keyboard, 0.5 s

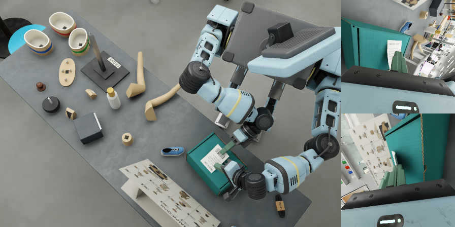R 190 1306 431, -68 58 -45, 45 82 36, 0. L 161 1295 366, -53 67 52, -45 -75 49, 0. Base. Camera 1456, -2 91 42, 100 2 0

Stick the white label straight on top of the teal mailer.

R> d2 f9 w2 x1 L> a7 f35 w8
